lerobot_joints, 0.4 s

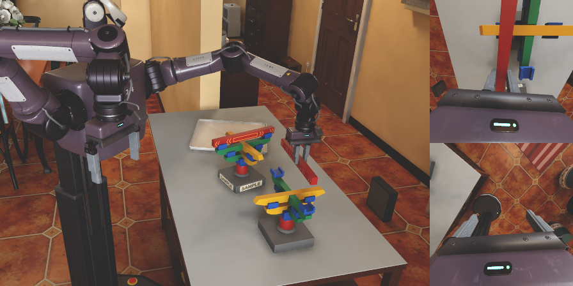R joints -6 146 26 104 -85 57 124, 410 -306 496, 0 1 -100, 0 -100 -1, 110. L joints 111 36 -126 57 -79 27 -118, 607 369 255, 0 0 -100, -72 -69 0, 21. Torso joints 811. Base. Camera 1013 -880 977, -46 76 -46, 85 53 2
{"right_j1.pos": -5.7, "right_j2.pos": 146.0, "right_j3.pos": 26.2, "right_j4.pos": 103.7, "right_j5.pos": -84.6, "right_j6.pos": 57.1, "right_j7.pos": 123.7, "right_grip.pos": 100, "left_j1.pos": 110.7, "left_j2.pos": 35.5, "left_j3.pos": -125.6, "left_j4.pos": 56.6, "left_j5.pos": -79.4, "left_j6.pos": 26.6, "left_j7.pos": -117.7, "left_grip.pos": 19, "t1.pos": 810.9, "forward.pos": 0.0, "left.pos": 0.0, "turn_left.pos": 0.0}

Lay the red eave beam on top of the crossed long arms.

{"right_j1.pos": -5.6, "right_j2.pos": 146.0, "right_j3.pos": 26.2, "right_j4.pos": 103.7, "right_j5.pos": -84.6, "right_j6.pos": 57.1, "right_j7.pos": 123.7, "right_grip.pos": 100, "left_j1.pos": 109.1, "left_j2.pos": 22.9, "left_j3.pos": -126.6, "left_j4.pos": 52.5, "left_j5.pos": -77.5, "left_j6.pos": 31.4, "left_j7.pos": -105.6, "left_grip.pos": 0, "t1.pos": 810.9, "forward.pos": 0.0, "left.pos": 0.0, "turn_left.pos": 0.0}
